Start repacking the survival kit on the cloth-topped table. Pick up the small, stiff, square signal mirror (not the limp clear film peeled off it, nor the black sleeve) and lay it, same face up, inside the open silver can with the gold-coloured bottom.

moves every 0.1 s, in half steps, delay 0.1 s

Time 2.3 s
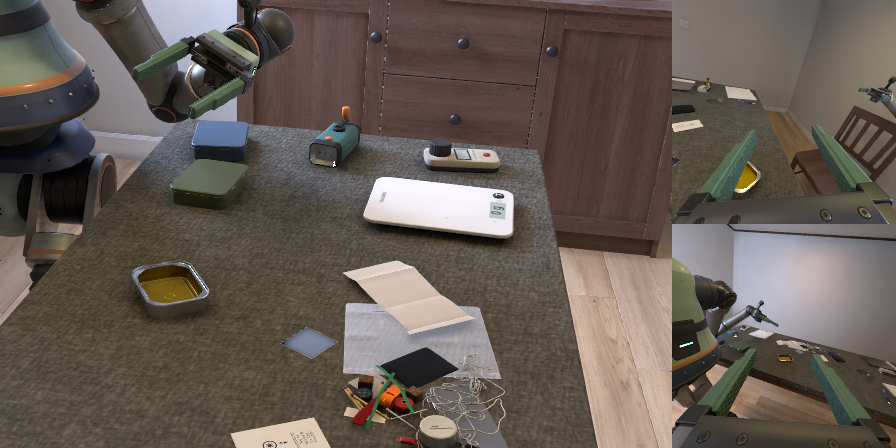C526 R329575498599507513514493401080e261604552 L450592528449513415417465544080e438624621

hold
L493508499504498499500
L483522497508492497500
L476540487516488496500
L477558475521484496500
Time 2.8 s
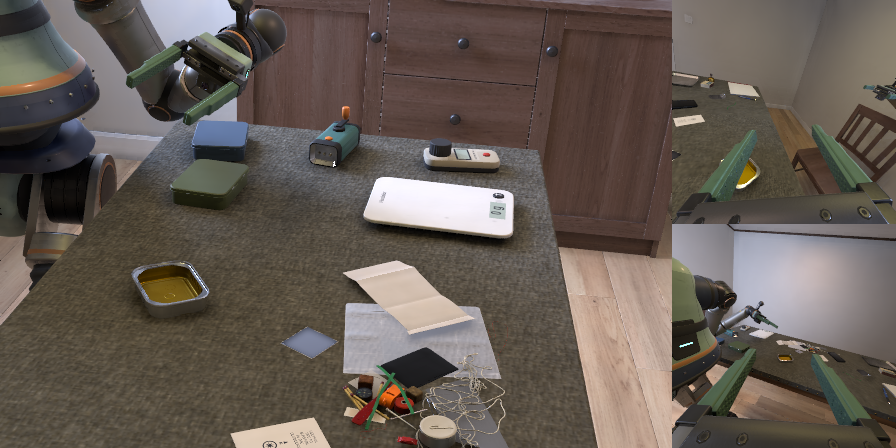C526 R329575498599507513514493401080e261604552 L448595528452518414415464539080e436624622

L493564459524480493500
L520560446528478491500
L541554439530476490500
L557548438530476490500
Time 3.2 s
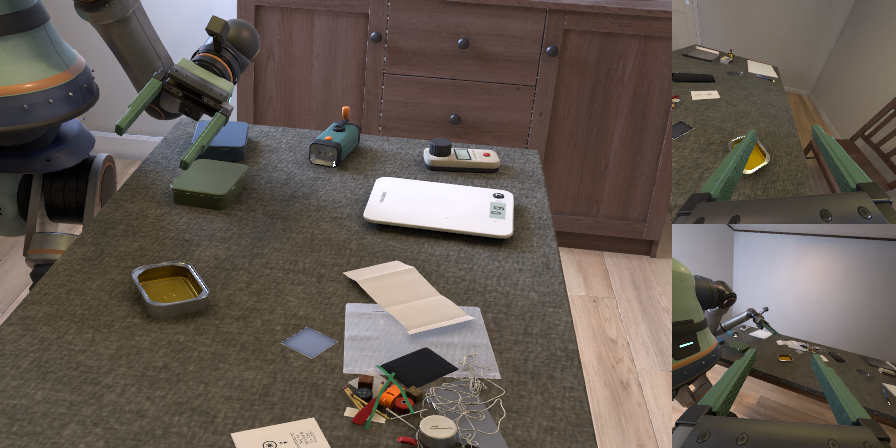C526 R329575498599507513514493401080e261604552 L449608518467537413409463519080e435624623

L565538441528476491500
L569534442530476493500
L573532443531474491500e578484433
L572530448530474490483
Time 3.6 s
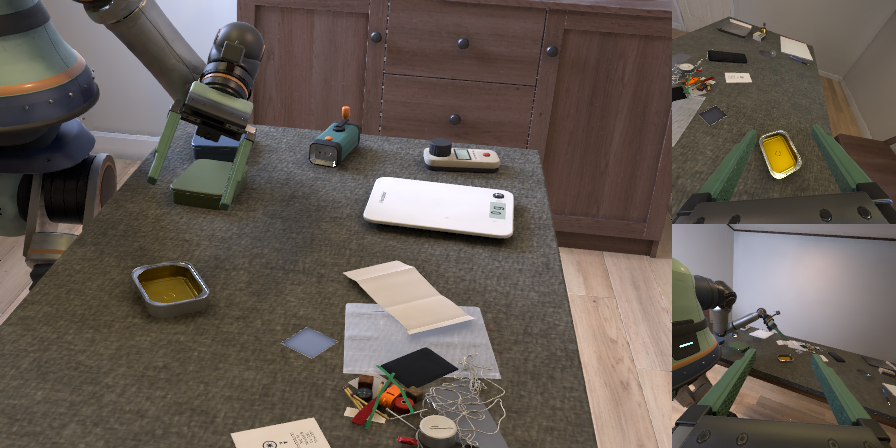C526 R329575498599507513514493401080e261604552 L461616506482554417406466498080e452622613

L572528448530476490500
L575530448530476490500
L575532450528476491500
L572532453528476491500
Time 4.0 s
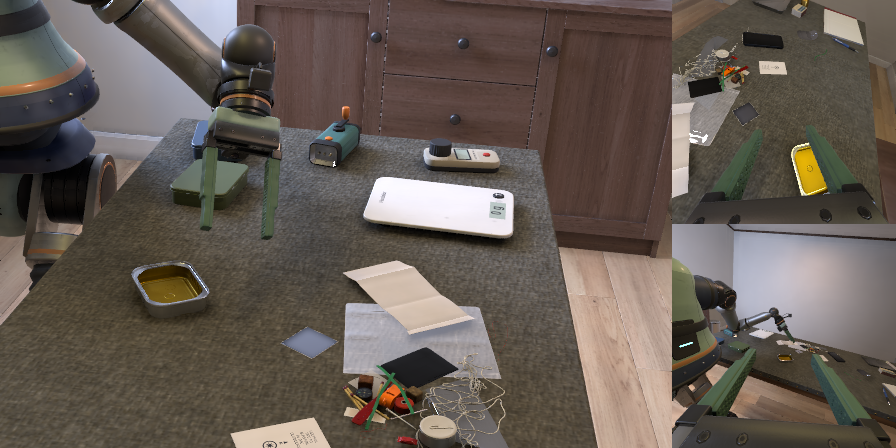C526 R329575498599507513514493401080e261604552 L479623493503573432407477471063e467615598

L569536453528476491500
L568540455528476491500
L559542460527478493500
L548542469524480493500
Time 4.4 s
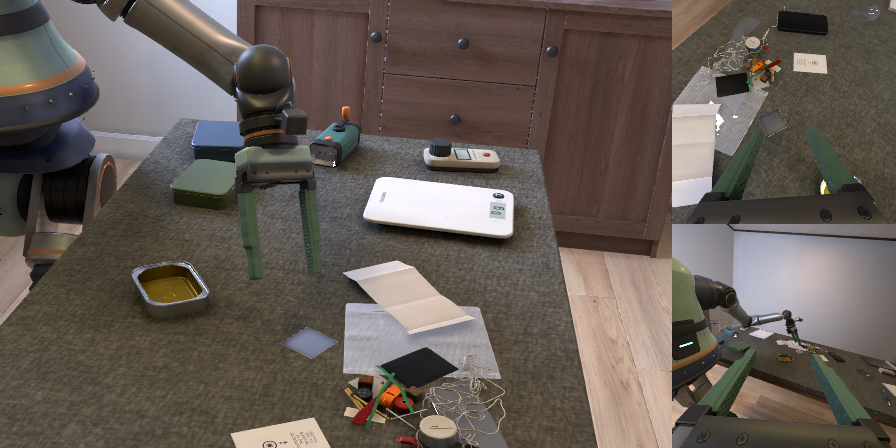C526 R329575498599507513514493401080e261604552 L494631483518585451413490452063e477605582

L533536479517486494500
L518528487513490496500
L507518493
L501508496501498499500
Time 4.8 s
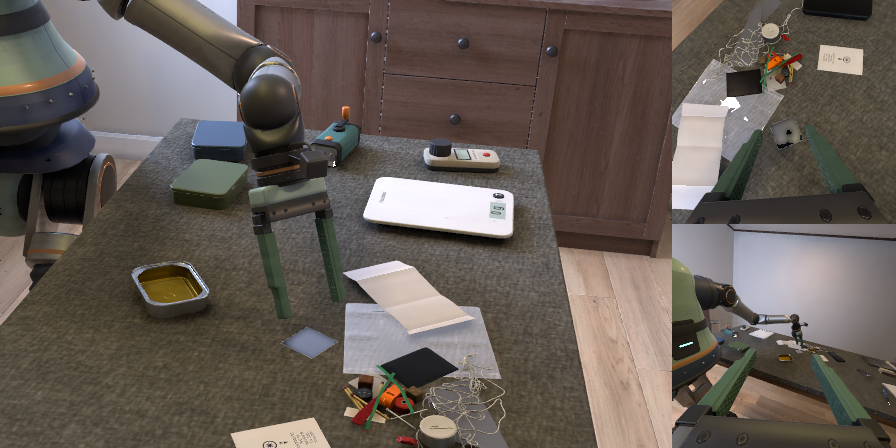C526 R329575498599507513514493401080e261604552 L500638479525590464418500442063e480599571

hold
L500500500
hold
L500508497
L501522493
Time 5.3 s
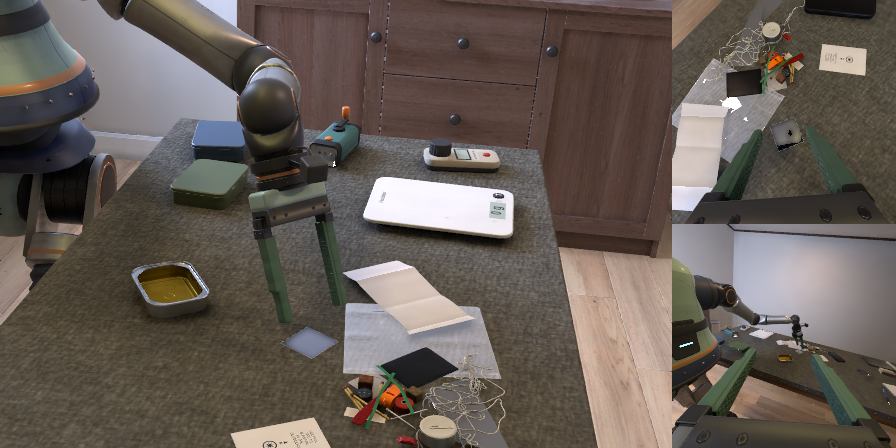C526 R329575498599507513514493401080e261604552 L501639478526590464419500442063e479599570

L501534493
L501534496
L500530497
L501524499
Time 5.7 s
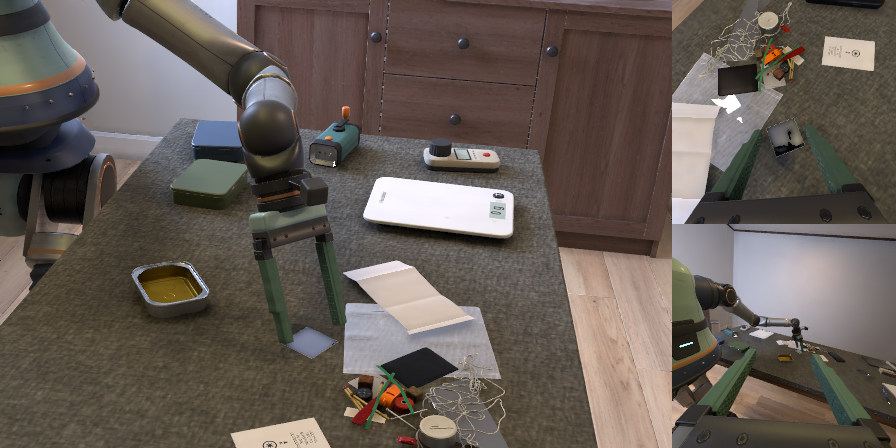C526 R329575498599507513514493401080e261604552 L501645477526590464419500442063e478601569

L500518500
L499514501
L499512501
hold
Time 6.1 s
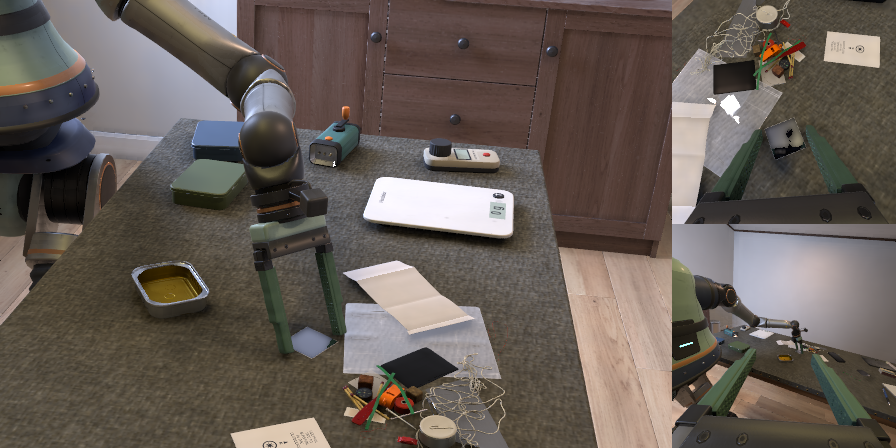C526 R329575498599507513514492401080e261604552 L501648477526589463419500442063e477602569

L499512501503500500476
hold
hold
L504512504503500500500
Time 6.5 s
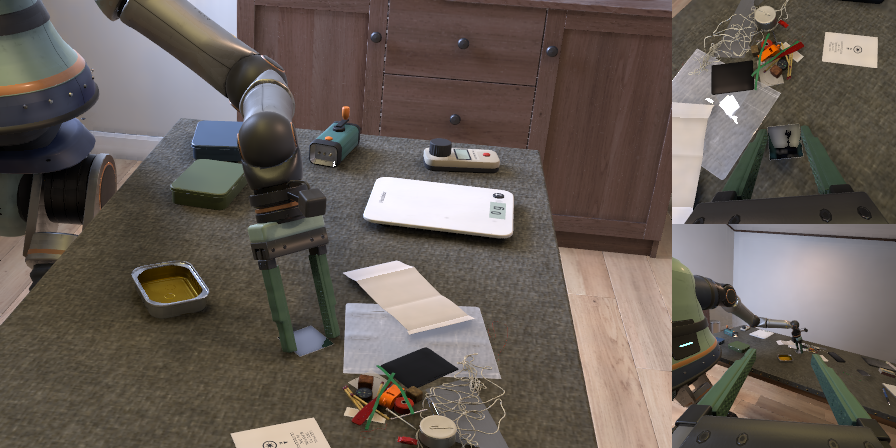C526 R329575498599507513514493401080e261604552 L501648477526589463419499442048e477602569

hold
hold
L499500504
L494488506503502500500
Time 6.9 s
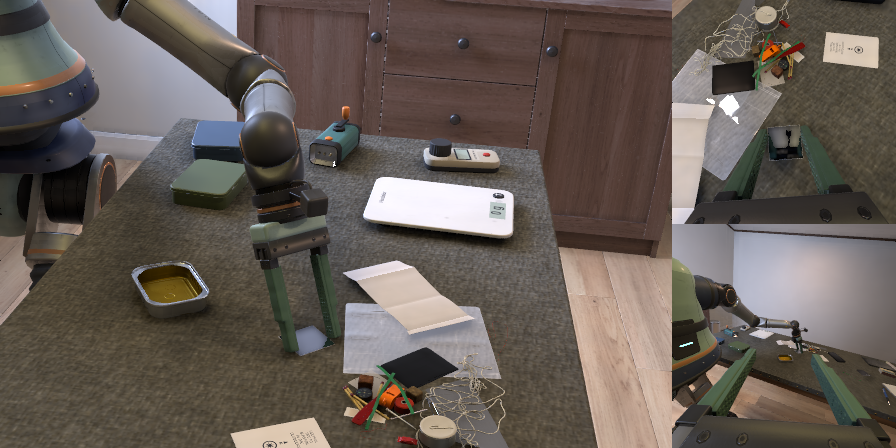C526 R329575498599507513514493401080e261604552 L501648477525589463418499442048e477602570

L489476506500514500500
L483472506500524500500
L483480506500522500500
L490492504500512500500
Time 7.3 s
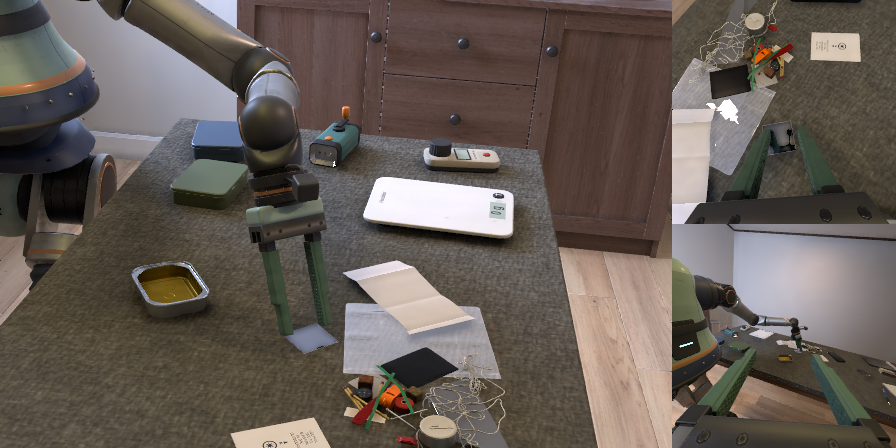C526 R329575498599507513514493401080e261604552 L498643478522590461412500452039e479600572

hold
hold
L510506501500506500524
L517512503500512503500
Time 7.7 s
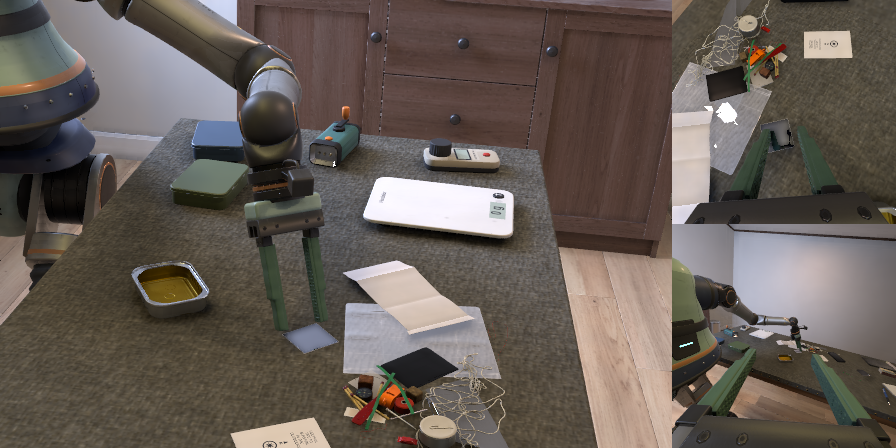C526 R329575498599507513514493401080e261604552 L498643478520589460411500455040e480599573

L517514503500514503500
L511514503499514501500
L506516503
L501518501
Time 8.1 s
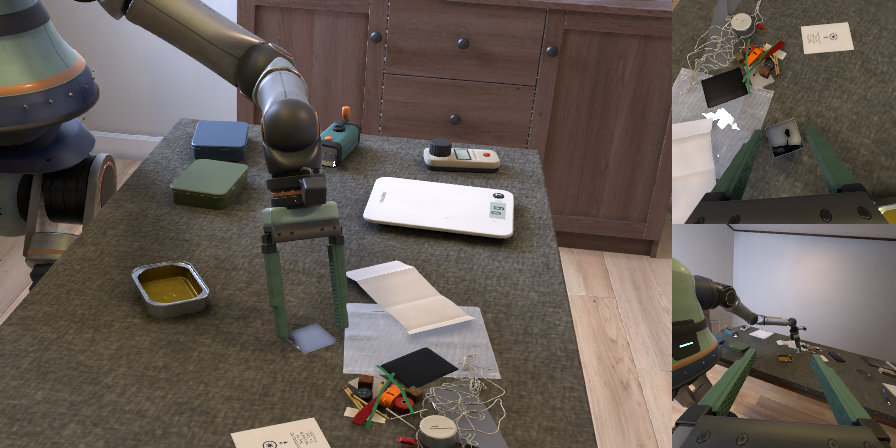C526 R329575498599507513514493401080e261604552 L501646479515590458407499464063e480599574

L500516500
L500512500
L499512501
hold
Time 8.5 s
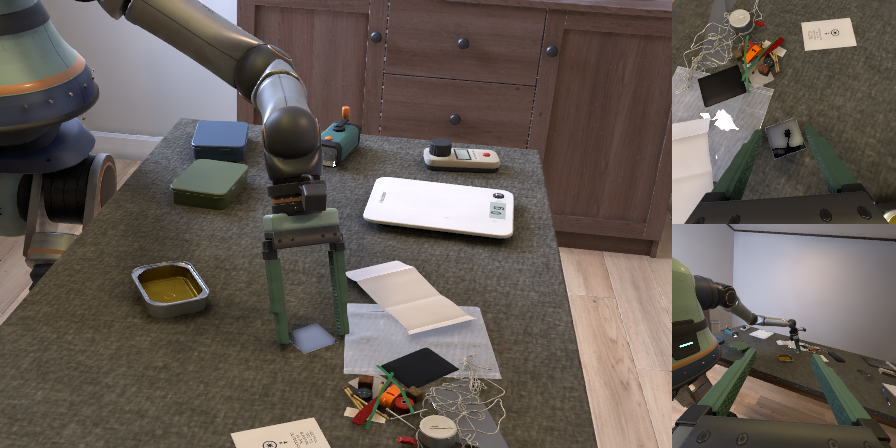C526 R329575498599507513514492401080e261604552 L501648479515589458407499464063e480600575

hold
L499510501503502503476
hold
hold
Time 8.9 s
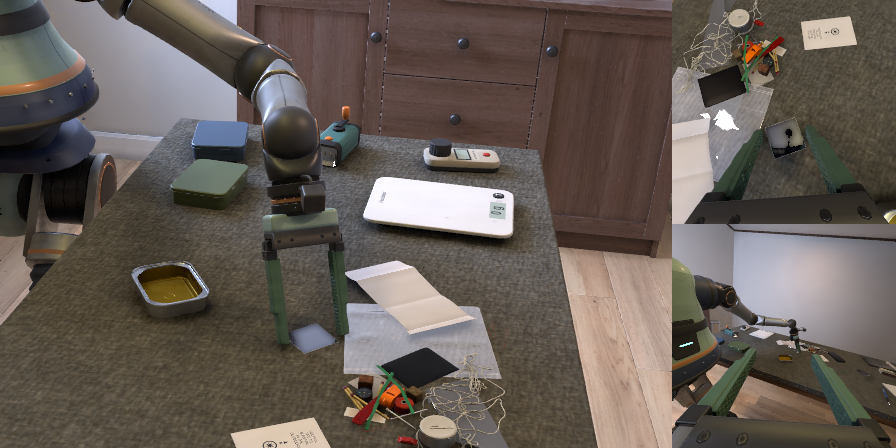C526 R329575498599507513514493401080e261604552 L501648479516590458406500465058e480600575

hold
hold
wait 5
L493498501
L490486504500502503500
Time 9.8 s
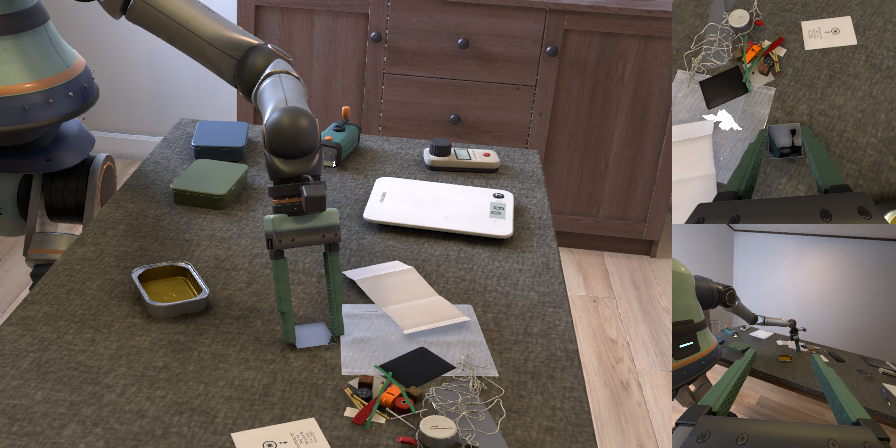C526 R329575498599507513514492401080e261604552 L501648479515589458406500465048e480599574

L487474504499512501500
L479470507500524500500
L469472511500532500500
L462476516501534501500
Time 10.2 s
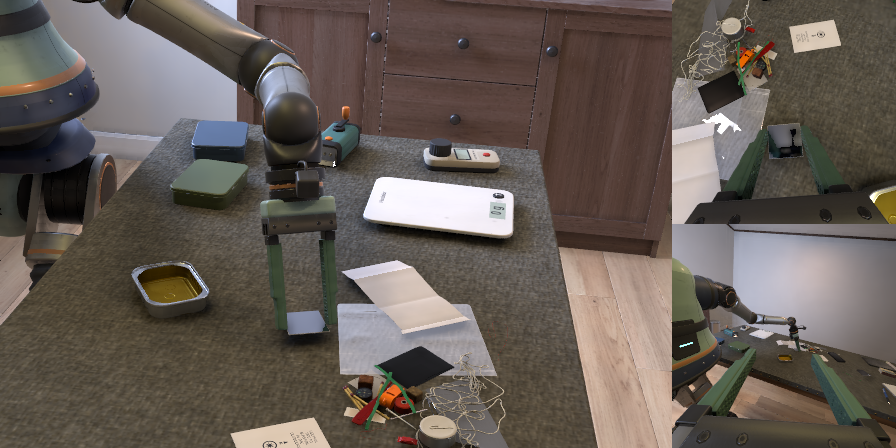C526 R329575498599507513514493401080e261604552 L498643480511590457403499474048e481598576

L458480517501536501500
L456482518500538500500
L455486520499538501500
L453488518499536501500e497508514
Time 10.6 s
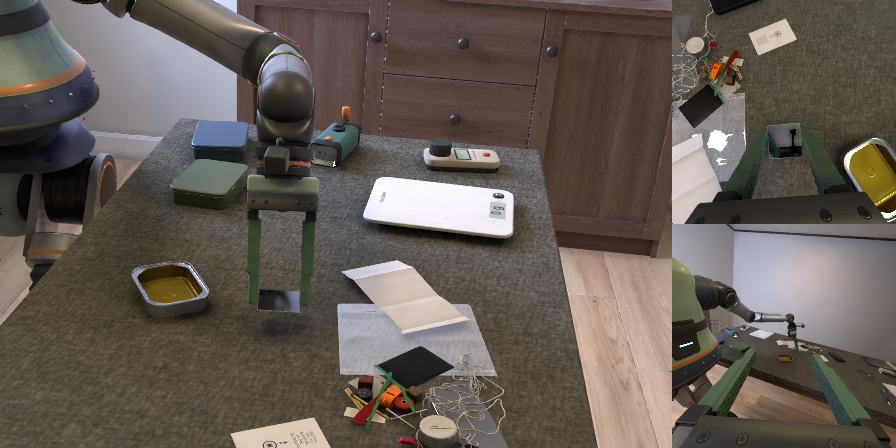C526 R329575498599507513514493401080e261604552 L489639484499590456400500501048e482596581

L452490520500538500500e496508510
L453492521501538501500
L453494521501536501500
L452496523500536500500
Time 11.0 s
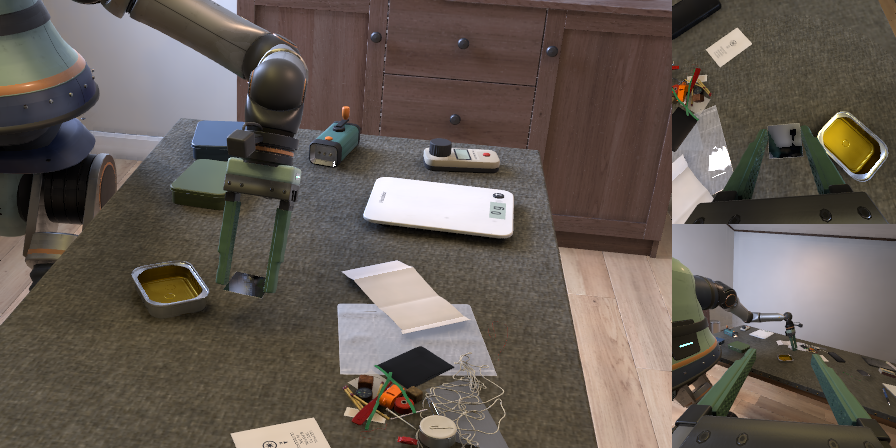C526 R329575498599507513514493401080e261604552 L479636488487590458404500528048e482598584

L452498523500538500500
L453498521499538501500
L453500521500536503500
L453502524501536501500
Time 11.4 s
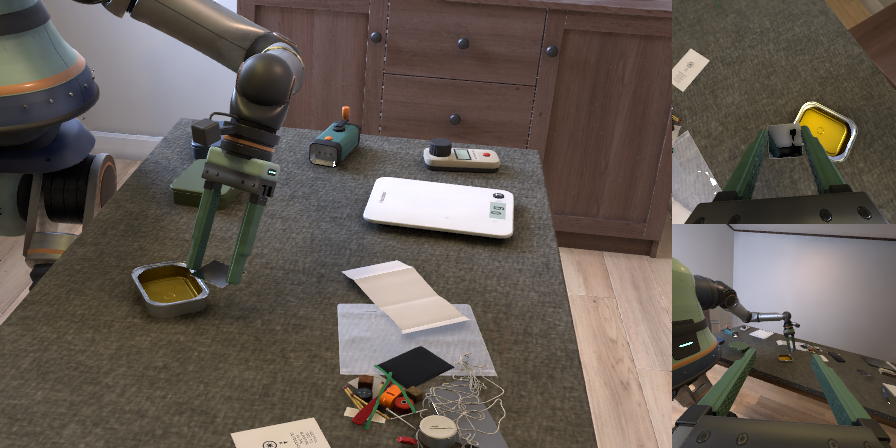C526 R329575498599507513514493401080e261604552 L468636493476590462416500554048e481598586

L453502524500538500500
L455504523500538500500
L460508520500532500500
L467508516500526500500
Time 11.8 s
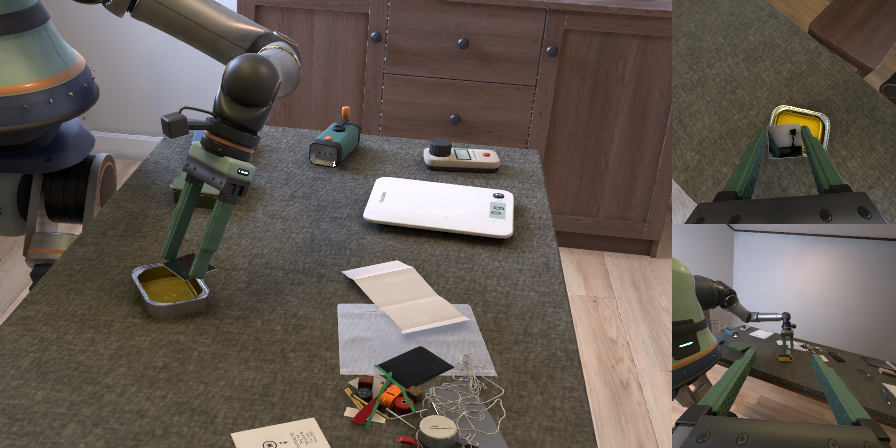C526 R329575498599507513514493401080e261604552 L458636498467590471434500575048e482597586

L476508513501520501500
L484506507501514501500
hold
L499500501500502500500
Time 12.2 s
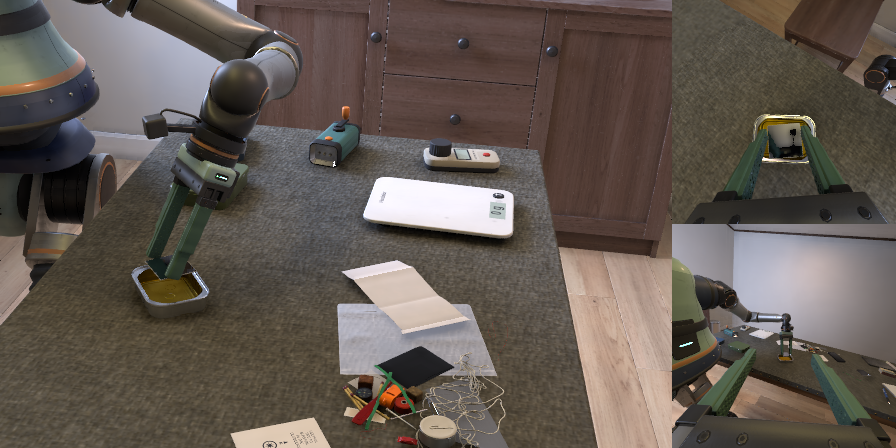C526 R329575498599507513514493401080e261604552 L453638501462590477447499585048e482597585

hold
hold
L500514497
L500528494
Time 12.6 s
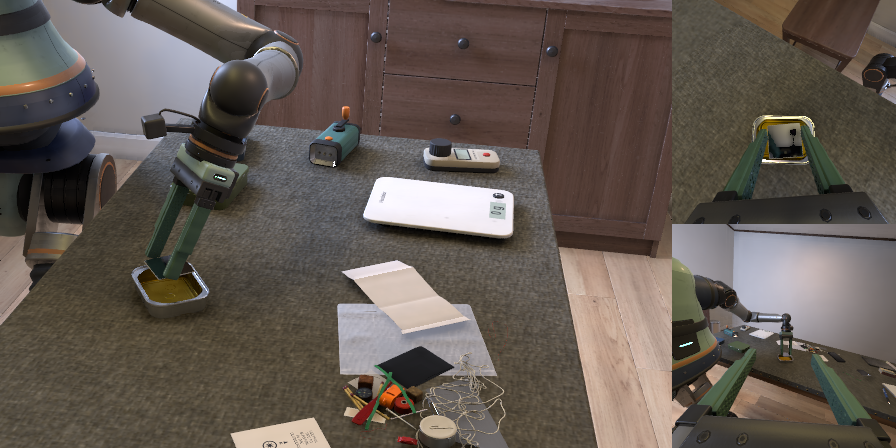C526 R329575498599507513514493401080e261604552 L453638501462590477447499585048e482597585

L500536494
L501538499499500499500
L500530500
L501520501
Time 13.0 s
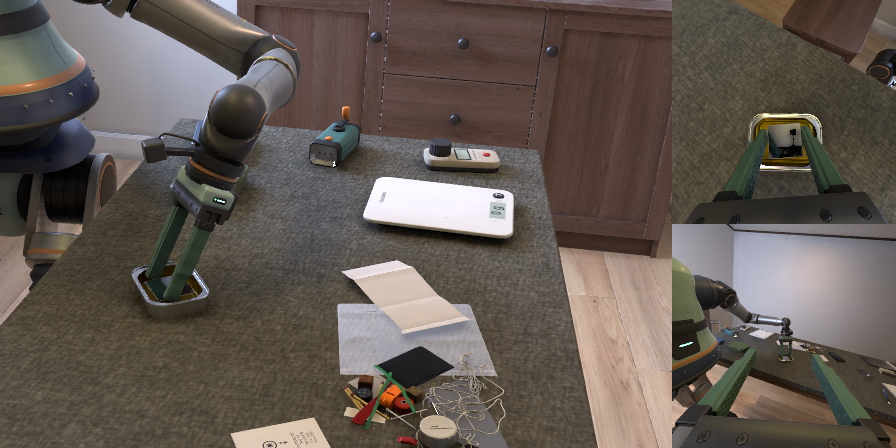C526 R329575498599507513514493401080e261604552 L453646500463590477448500585048e481599585

hold
L500502500
hold
hold
L500500500500500500510
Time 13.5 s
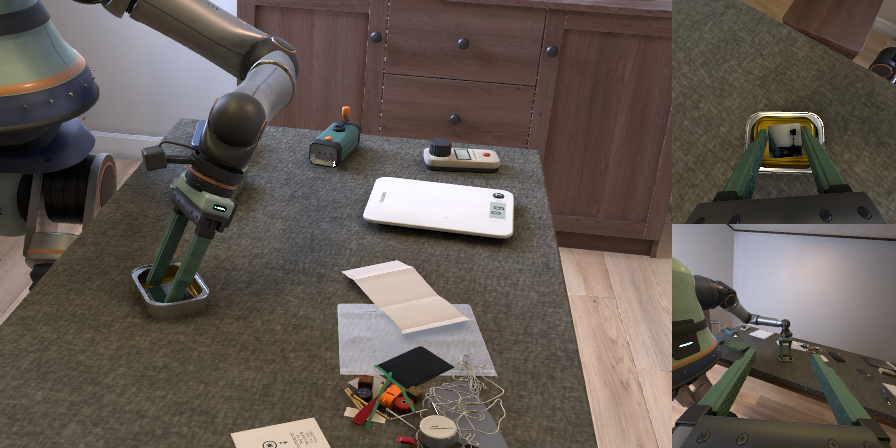C526 R329575498599507513514493401080e261604552 L453648500463590477447500585048e481599585

L500500500500500500505
hold
hold
L500498500
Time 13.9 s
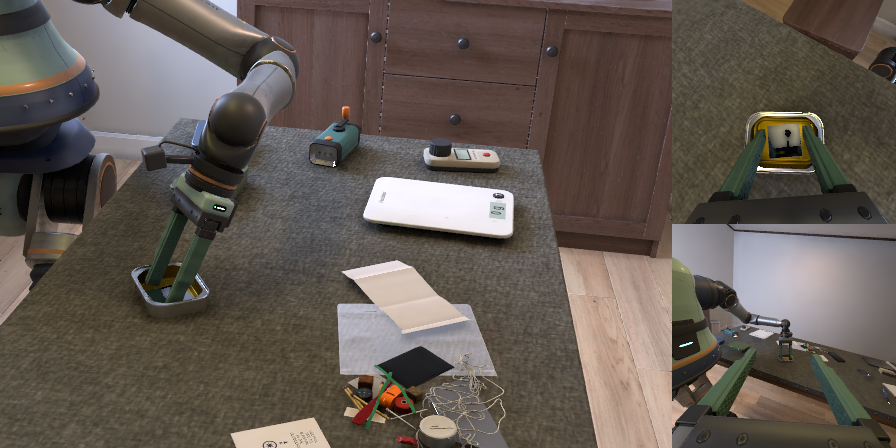C526 R329575498599507513514493401080e261604552 L453648500463590477447500585053e481599585

L500486500
L500470500
L500452500
L503436500
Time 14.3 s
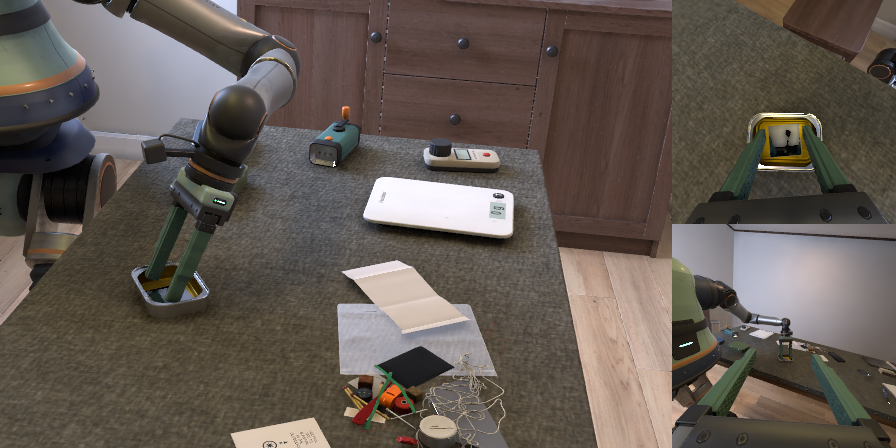C526 R329575498599507513514493401080e261604552 L453645500463590477447500585053e481598585

L516424507
L527418516501500501527
L531424520
L530436518
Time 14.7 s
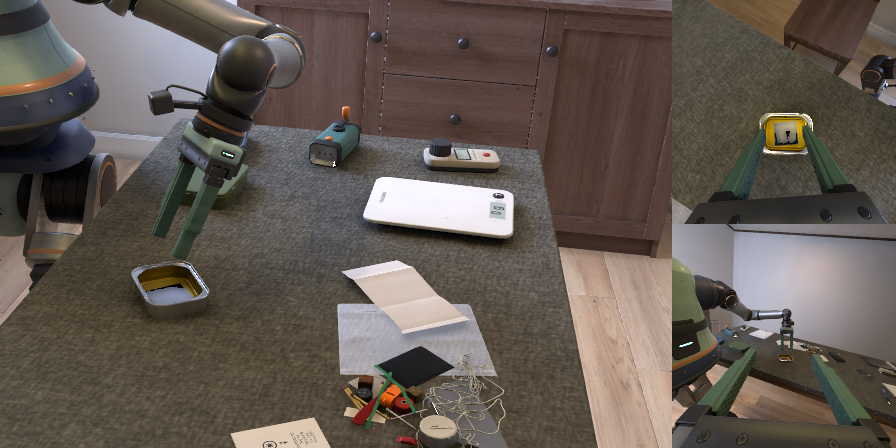C526 R329575498599507513514493401080e261604552 L456629502463590477447500585053e483594585

L524452513
L514470508
L507486504
L501496501
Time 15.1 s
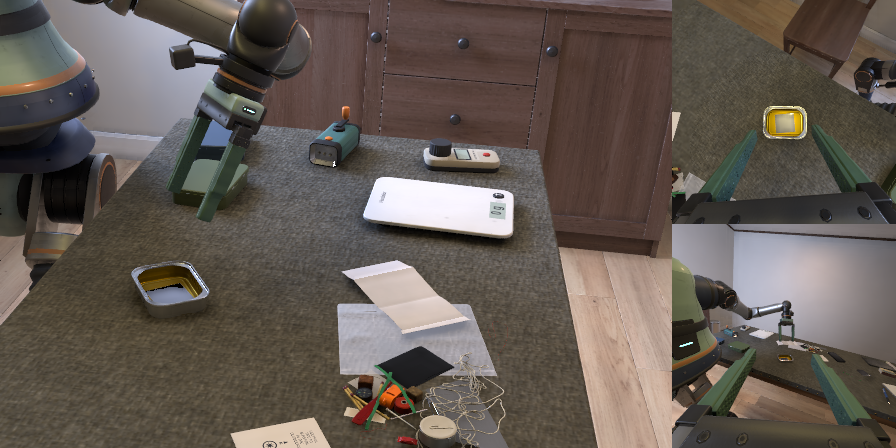C526 R329575498599507513514493401080e261604552 L461618505463590477447500585080e484592585

hold
hold
hold
hold
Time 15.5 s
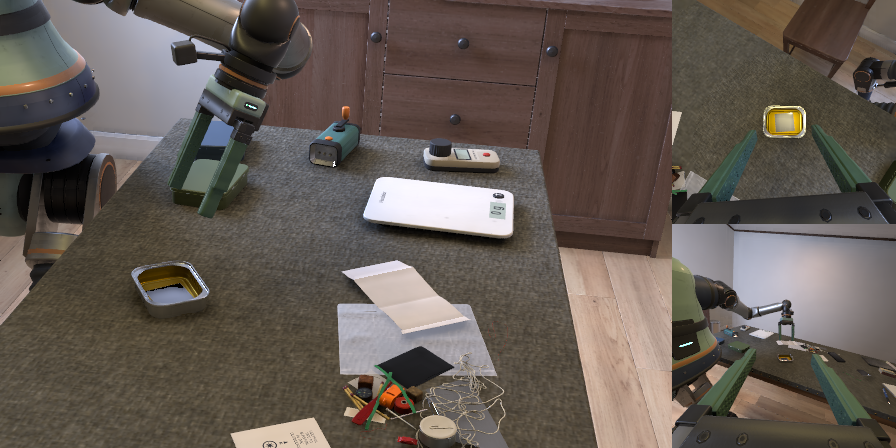C526 R329575498599507513514493401080e261604552 L461618505463590477447500585080e484592585

hold
hold
hold
hold
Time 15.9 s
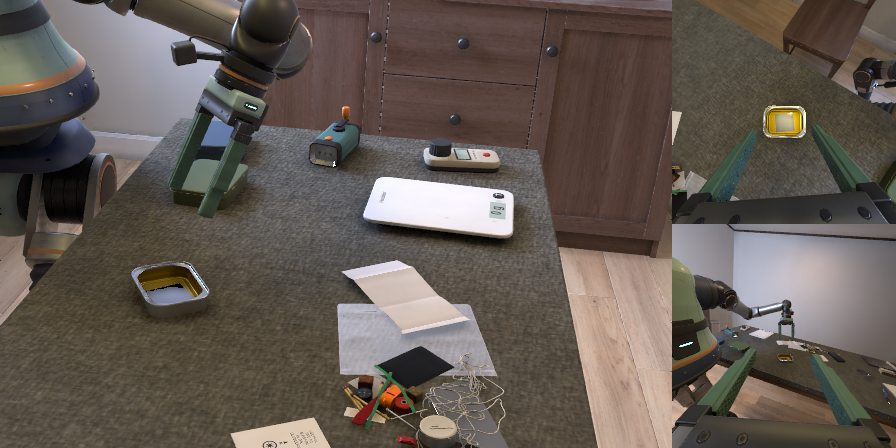C526 R329575498599507513514493401080e261604552 L461618505463590477447500585080e484592585

done
